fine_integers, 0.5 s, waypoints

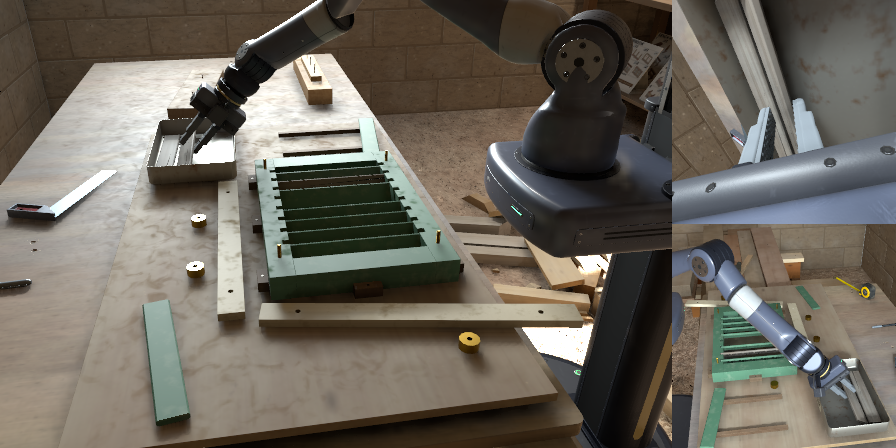R 697 -388 61, 67 2 -74, -74 -1 -67, 22. Base. Camera 564 835 520, -13 -87 -48, -99 15 0
69711,-38823,6102,-18098,17715,-6724,2165,0,0,0

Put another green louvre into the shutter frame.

67946,-38783,7148,-18364,17552,-6797,5565,5,2,2
